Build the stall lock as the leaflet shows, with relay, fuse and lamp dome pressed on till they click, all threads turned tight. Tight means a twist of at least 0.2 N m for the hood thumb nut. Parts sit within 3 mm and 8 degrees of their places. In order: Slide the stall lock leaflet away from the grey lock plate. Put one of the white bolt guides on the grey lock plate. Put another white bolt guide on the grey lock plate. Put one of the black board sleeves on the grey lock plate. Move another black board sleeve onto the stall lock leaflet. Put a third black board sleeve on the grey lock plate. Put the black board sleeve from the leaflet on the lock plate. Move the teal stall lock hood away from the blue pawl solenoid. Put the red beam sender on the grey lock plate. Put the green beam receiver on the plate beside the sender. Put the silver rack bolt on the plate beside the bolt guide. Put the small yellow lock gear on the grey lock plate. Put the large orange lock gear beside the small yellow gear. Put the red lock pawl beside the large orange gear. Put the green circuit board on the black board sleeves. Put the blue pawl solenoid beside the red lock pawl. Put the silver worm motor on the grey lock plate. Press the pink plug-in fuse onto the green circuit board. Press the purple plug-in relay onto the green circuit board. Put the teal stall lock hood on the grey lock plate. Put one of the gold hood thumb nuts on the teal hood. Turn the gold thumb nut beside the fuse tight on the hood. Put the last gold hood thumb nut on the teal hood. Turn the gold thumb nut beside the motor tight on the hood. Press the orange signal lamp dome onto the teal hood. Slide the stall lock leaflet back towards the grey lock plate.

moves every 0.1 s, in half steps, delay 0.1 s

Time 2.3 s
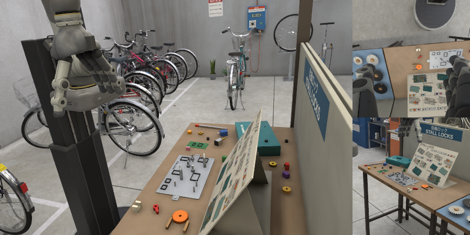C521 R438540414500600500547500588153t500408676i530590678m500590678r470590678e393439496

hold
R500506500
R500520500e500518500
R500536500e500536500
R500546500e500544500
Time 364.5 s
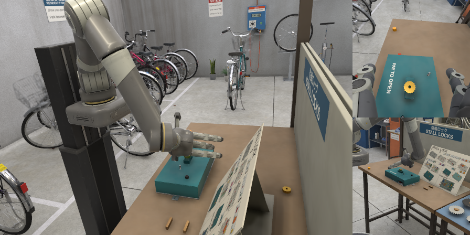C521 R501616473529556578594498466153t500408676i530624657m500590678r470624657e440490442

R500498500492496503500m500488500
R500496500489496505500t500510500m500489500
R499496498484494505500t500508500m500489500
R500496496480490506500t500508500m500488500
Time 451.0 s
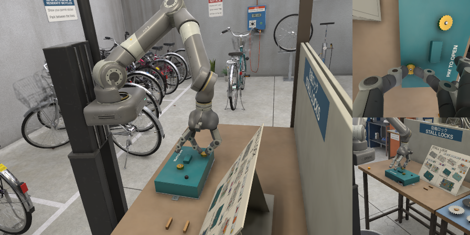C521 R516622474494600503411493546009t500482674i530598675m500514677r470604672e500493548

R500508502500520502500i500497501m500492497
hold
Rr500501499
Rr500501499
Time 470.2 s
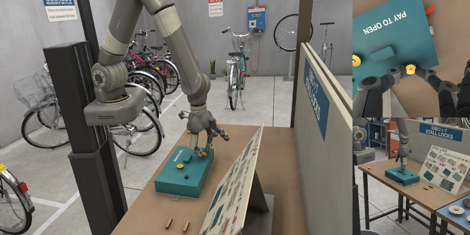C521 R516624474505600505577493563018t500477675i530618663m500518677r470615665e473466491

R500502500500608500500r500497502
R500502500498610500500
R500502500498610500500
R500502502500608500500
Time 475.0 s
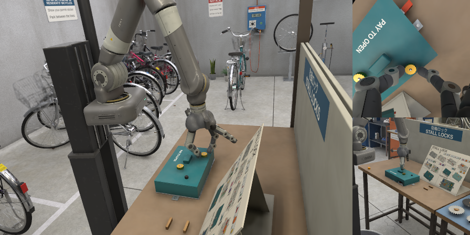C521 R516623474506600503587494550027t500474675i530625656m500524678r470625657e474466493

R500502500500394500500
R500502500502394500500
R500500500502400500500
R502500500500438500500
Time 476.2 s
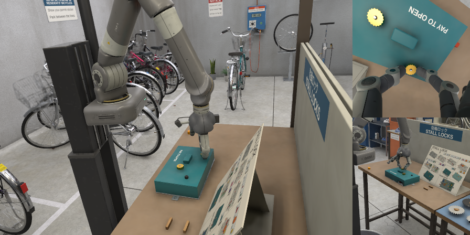C521 R516624474500600507495493600022t500476675i530625657m500521678r470625657e471468482

Rt500504498i500496503m500493497r500496503
R500500500500508500500i500493506r500493506
R500500500500546500500t500505499i500493506m500493498r500493506
R500502500500586500500i500494505r500494505e511494530
R500502502500604500500t500504499i500493505r500493505
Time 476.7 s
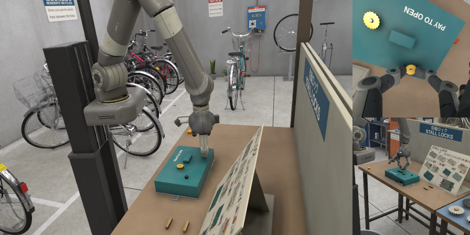C521 R516624474501600507510493599017t500478675i530619661m500518677r470619661e471467483

R500502502500608500500i500494504
R500502500500610500500r500496503
R500502500500608500500
R500502500500608500500
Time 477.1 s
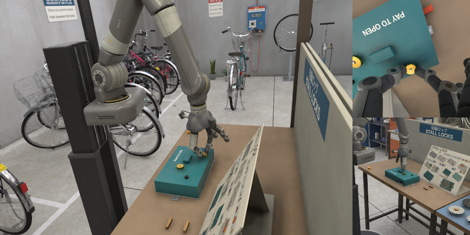C521 R516624474505600505572493569016t500478675i530613666m500517677r470613666e474466491

R500502500500610500500
R500502500498610500500
R500502500498608500500
R500502500500608500500
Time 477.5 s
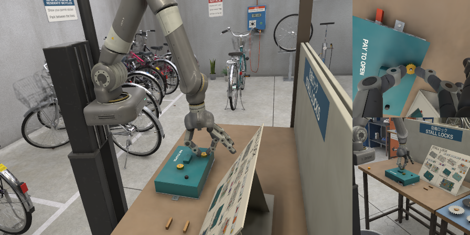C521 R516624474507600499598493482016t500478675i530612666m500517677r470612667e477466502

R500504500500608500500
R502504500500608500500e535520574
R502502500498608502500
R500502500498608502500
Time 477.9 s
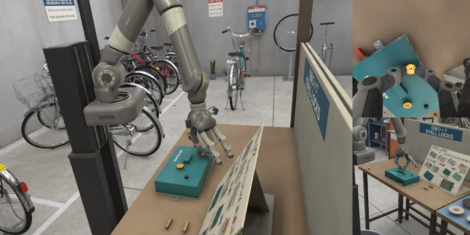C521 R516624474504600495553493415016t500478675i530612666m500517677r470612667e483468515

R500504500498610500500
R500504498500608500500
R500502498500608500500
R500504500500608500500
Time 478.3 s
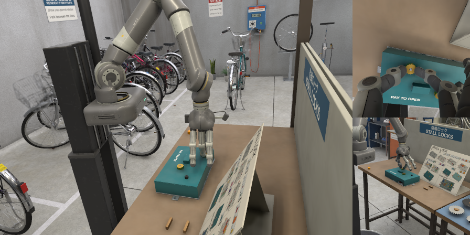C521 R516624474498600494473493404016t500478675i530612666m500517677r470612667e490475531

R500504500498608500500
R500502498500608502500
R500504498500610502500
R500504498500610500500
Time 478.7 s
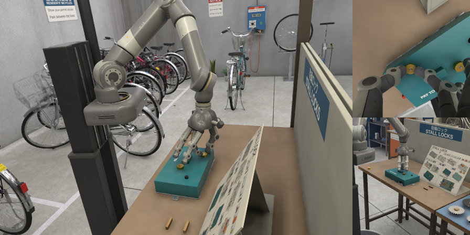C521 R516623474494600497411493455015t500478675i530612666m500516677r470612667e496485542

R500504500500608500500
R498504500500608500500
R500506500500602500500i500499501m500496499
R500506502500564500500
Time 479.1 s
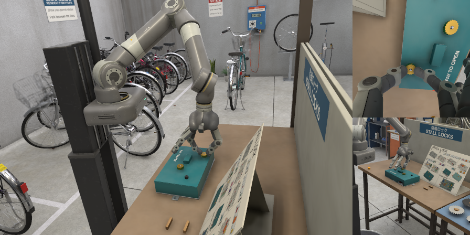C521 R516623474494600502407493536012t500480675i530612666m500515676r470612667e501496550

hold
R500506502
hold
Rt500501500m500498500
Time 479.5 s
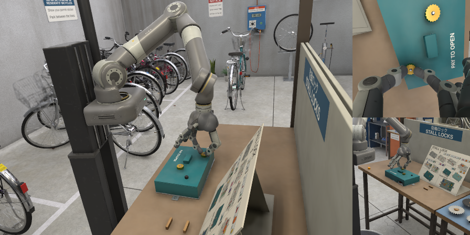C521 R516623474494600504421493560011t500480674i530611667m500515676r470612667e503499552

R500502502m500499500
R500500502500496500500t500499500m500501500
R500502502499474496500t500498500m500502500
R500504502496450491500t500496500m500504500
R498506500496440493500t500495500m500505500
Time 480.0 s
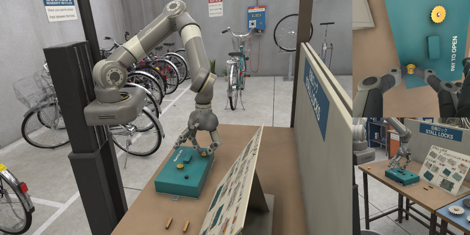C521 R516623474495600503416495554013t500480674i530611667m500515676r470612667e502498551

R500506498498442498500t500491501i500506495m500511502r500506495
R499506496500462500500t500493501i500510493m500514503r500509493
R500506498i500511492m500513503r500510492
Ri500508494m500505502r500508494
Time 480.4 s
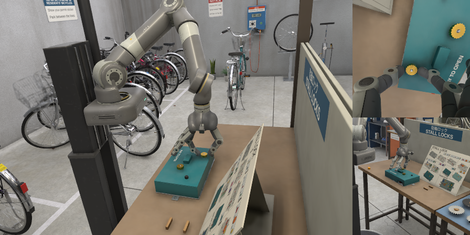C521 R516624474498600500402498517032t500472675i530619662m500527677r470618662e499492548

Rm500500501
Ri500502498m500498500r500502498
hold
Rt500503500m500495499r500500499
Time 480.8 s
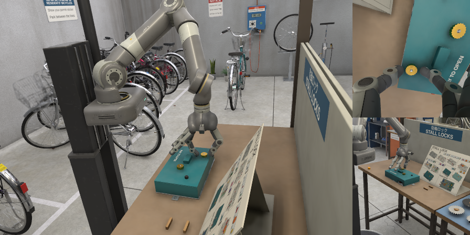C521 R516624474498600500402498517035t500471675i530623658m500529679r470623659e500492548

R500504500t500504501m500494500
R500506500
R500506500t500504500m500495500
R500504500t500505500m500495500
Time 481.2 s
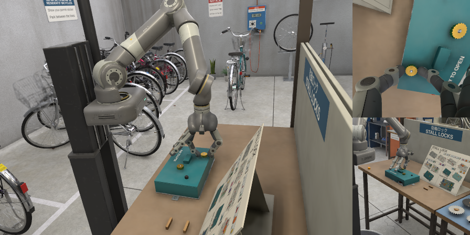C521 R516625474498600500402498517028t500474676i530622659m500524678r470619662e500493548

Rt500506500m500495500
Rt500501500m500495500
Rt500502499m500497499
Rt500505498i500501499m500492497r500503497
R500506500t500511496i500497502m500485494r500501500
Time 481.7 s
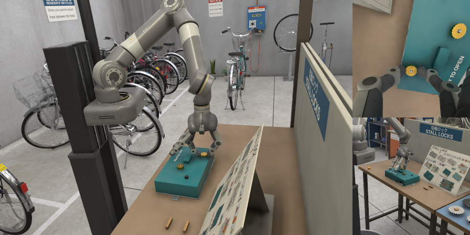C521 R516625474498600500402498517023t500476676i530622659m500522678r470619662e500493548

Rt500521492i500496504m500471487r500499501
R500504500500502500500t500531485i500495504m500457476r500497503
R500504500500510500500t500533483i500495504m500454473r500493505
R500504500500520500500i500493505r500492506
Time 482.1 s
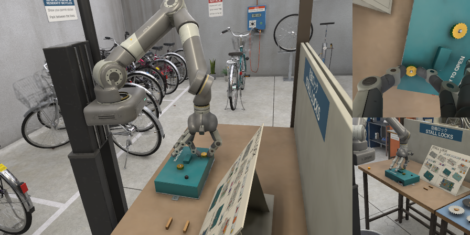C521 R516625474498600500402498518020t500477676i530617664m500520677r470618663e500493548

R500504500500526500500i500493505r500492505
R500504500500526500500r500492505
R500504500500526502500i500496503r500494504
R500504500500526502500i500496502r500493504
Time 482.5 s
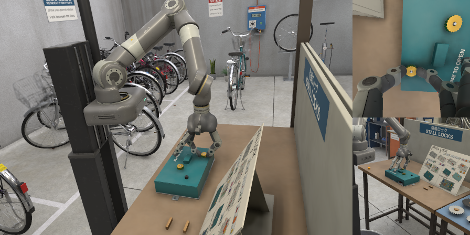C521 R516626474499600501405499532019t500478675i530610669m500520676r470609669e501495549

R500504500500518500500
Ri500499500r500497502
Ri500496502r500497501
Ri500494503
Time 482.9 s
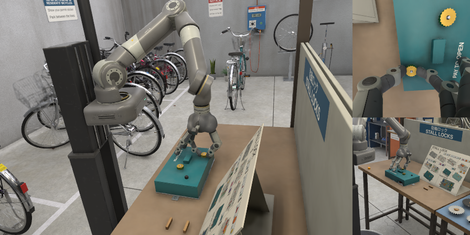C521 R516626474499600501410498544019t500478675i530605671m500520676r470601674e501497551

hold
R500502500500514500500i500495502r500497501
R500500500500524500500i500496502r500496502
R500500500500528502500i500496502m500454474
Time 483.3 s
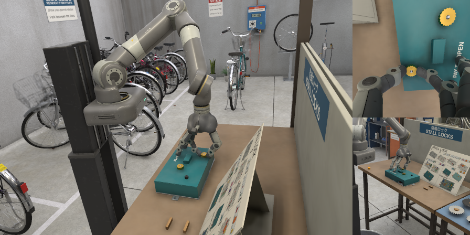C521 R516626474499600501411499546019t500478675i530599674m500520677r470598675e501497551

R500500498498526502500
R498500498498518502500
hold
hold
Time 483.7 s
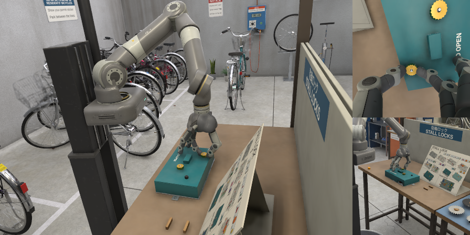C521 R517625475499600501419499558020t500477676i530596676m500520677r470595676e502498553

R497500495500502502500t500526488i500499500m500464482
R497498495500498502500t500509497m500487496
R497494497t500499500i500501500m500501500
R497490497t500498500i500501500m500502500
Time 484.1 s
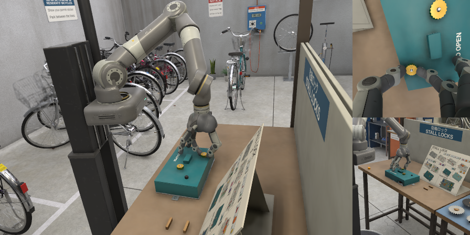C521 R516625475499600501418499558021t500477676i530595676m500521677r470595676e502498552

R497478497t500496500m500503500
R500470498t500495500m500503500
R500480500t500495500i500514492m500505500r500514492
Rt500496500i500517490r500522487
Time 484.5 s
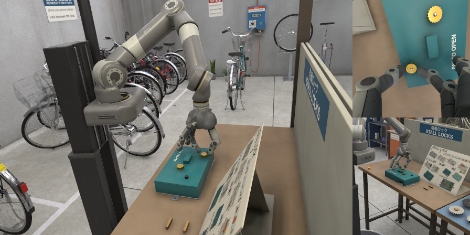C521 R516621474499600501419498558027t500473676i530596676m500524677r470595676e500496553

Ri500516490m500503501r500523485
Ri500516489r500516489
R500498502t500501500i500513490r500510492
R498488511500498500500t500501500
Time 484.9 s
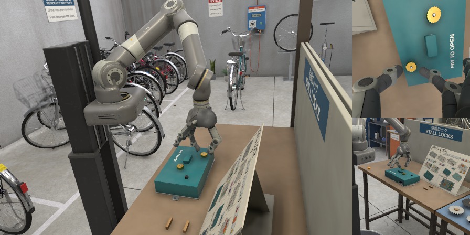C521 R516620474499600501419498558035t500470676i530615665m500528678r470618662e499495553

R497480525500492500500i500504496r500502498
R491490563500482500500i500505496r500504496
R487506599500472500500
R483514618500468500500i500504496
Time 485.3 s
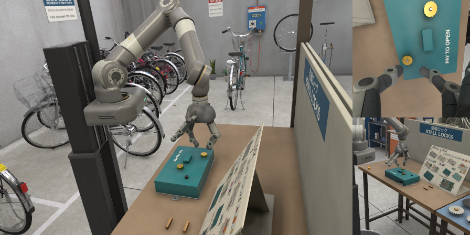C521 R515618481499600501415498552035t500470676i530621660m500528678r470621660e494492558

R483516622500468500500i500501499
R483518620500468500500r500503497
R483518622500466500500
R483518622500466500500
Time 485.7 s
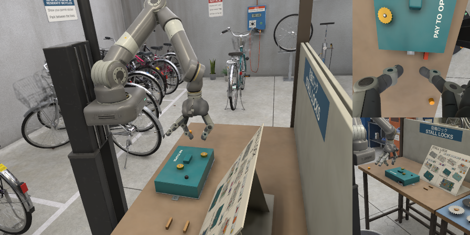C521 R512621507499600500405499530035t500470676i530625657m500528678r470621660e477489575

R483518622502466500500e415500553
R483516620502466500500r500503497
R483516620502468500500
R483516612502470500500
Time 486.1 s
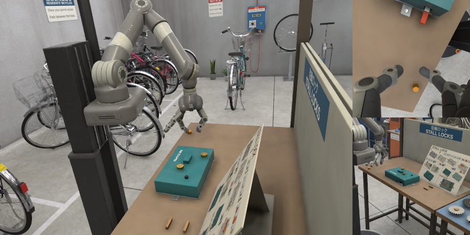C521 R508625534499600499400499504035t500470676i530625657m500528678r470620661e457489587

R486518597502474500500r500503497
R492522567502482500500
R496524538502490500500r500503497
R499516515502494500500r500507494
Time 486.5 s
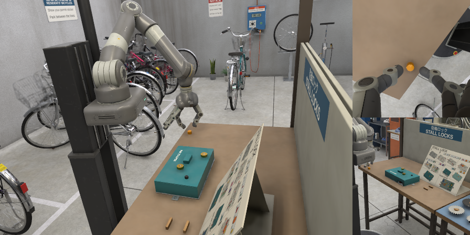C521 R504629555500600499401500485035t500470676i530625657m500528678r470618663e445491592

hold
hold
R500500500r500503497
hold
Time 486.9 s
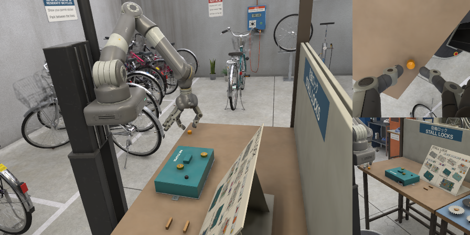C521 R504631557500600500402500482035t500470676i530625657m500528678r470624658e445492593

R500510500
R500518500
R500522500
R500522500
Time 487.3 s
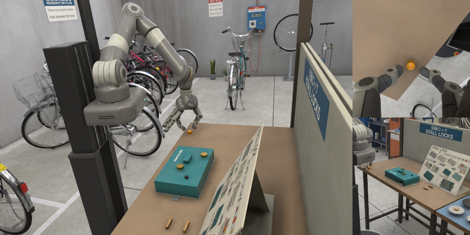C521 R504634558500600500402500482035t500470676i530625657m500528678r470624657e446494594

R500520498
R500516500
R500510500
hold
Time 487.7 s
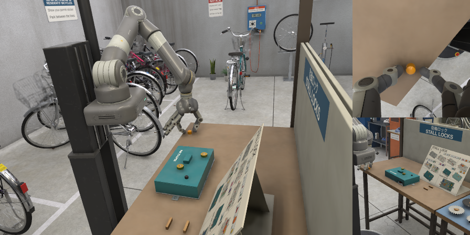C521 R504638557500600500402500482035t500470676i530625657m500528678r470625657e448497596

Rm500499500
hold
Rt500504500m500495500
Rt500505500m500494500
Rt500505500m500494500
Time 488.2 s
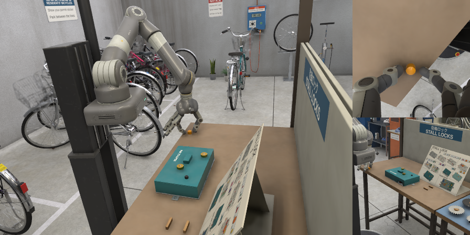C521 R504638557500600500402500482034t500471676i530625657m500528678r470625657e449497596

Rt500505500m500494500
Rt500505500m500494500
Rt500505500m500494500
Rt500502500m500498500
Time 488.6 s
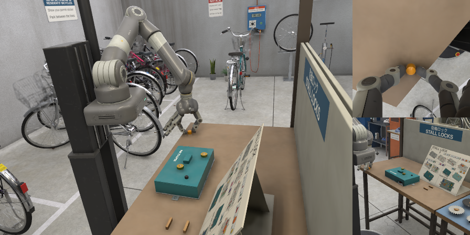C521 R504638557500600500402500482021t500476676i530625657m500520678r470625657e449497596

Rt500503499i500498502m500495498r500498502
Rt500504498i500494505m500493497r500493506
Rt500505498i500493506m500492497
Ri500493506r500492506
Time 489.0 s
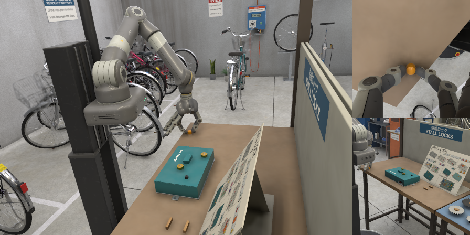C521 R504638557500600500402500482018t500477676i530623659m500519678r470623659e449497596

Ri500492506r500492506
Rr500492506
Ri500497502r500492505
Ri500496502r500494504
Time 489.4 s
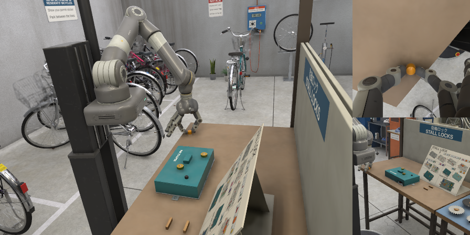C521 R504638557500600500402500482018t500477676i530615665m500518678r470614665e449497596

Ri500496503
Ri500495503r500497502
Ri500495503
R500498500i500498501
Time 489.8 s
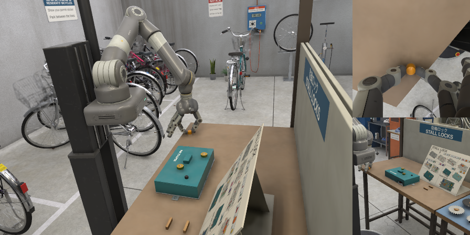C521 R504638557500600500402500482018t500477676i530609669m500518678r470607670e449497596

R502496498i500498501
R502496498
R503494497
R505492495
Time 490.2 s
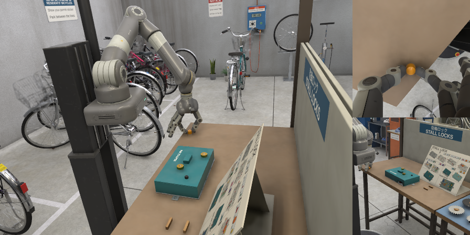C521 R504638557500600500402500482018t500477676i530606671m500518678r470606671e449497595

R507492492
R508494490
R509494492
R507496494
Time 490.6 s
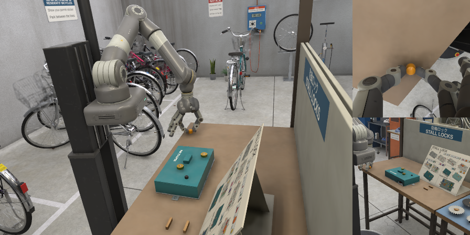C521 R506636556500600500402500482018t500477676i530605671m500518678r470606671e450496594

hold
R500498498
hold
hold
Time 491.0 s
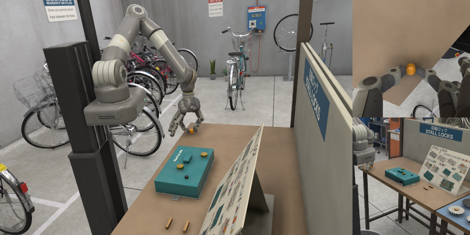C521 R507636555500600500402500482018t500477676i530605671m500518678r470606671e450495594

R503496497
R509490492
R513484485
R518478480
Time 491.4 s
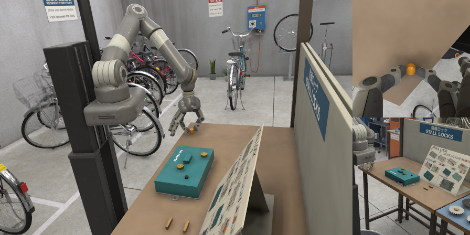C521 R508635554500600500402500482018t500477676i530605671m500518678r470606671e451495593

R522470469
R526466458
R525464444
R522464432
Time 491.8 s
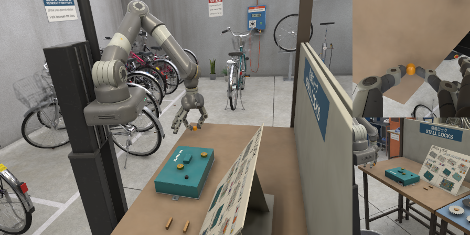C521 R512628548500600500402500482018t500477676i530605671m500518678r470606671e455491589

R518466422
R512470415
R506474413
R501478412e541488462
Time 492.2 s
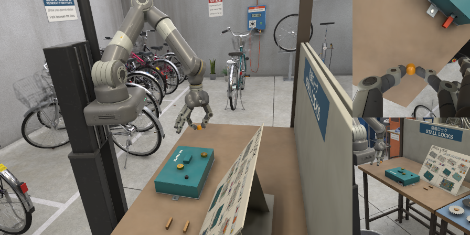C521 R516621531500600500402500482018t500477676i530605671m500518678r470606671e463485580

R497482411e541490461
R493486409e541488454
R489488410e542488450
R487490411e542488448
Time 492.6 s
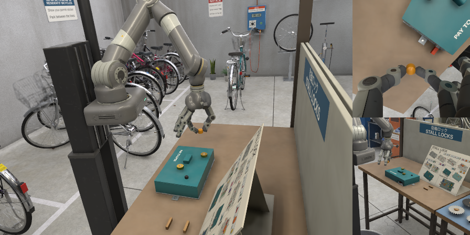C521 R516617511500600500402500482018t500477676i530605671m500518678r470606671e472482570

R485492411
R481494410
R479496411
R479498411
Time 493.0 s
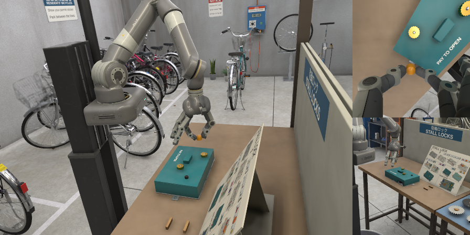C521 R513615494500600501402500482018t500477676i530605671m500518678r470606671e482479557

R477498411
R475500413
R475502413
R473502414
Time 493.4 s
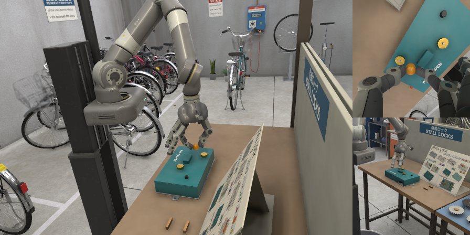C521 R508615472500600501402500482018t500477676i530605671m500518678r470606671e490479542

R472504416
R472508420
R475510430
R477512442
